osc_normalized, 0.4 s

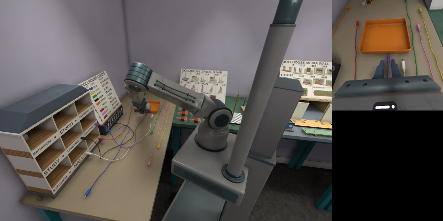R 598 -140 851, 32 -62 -72, -89 -46 0, 19. Base. Camera -57 652 1426, 45 -75 -49, -86 -52 2

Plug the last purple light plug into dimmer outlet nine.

[0.049, -0.120, -0.169, 0.003, 0.002, 0.010, 0.66, 0.000, 0.000, 0.000]
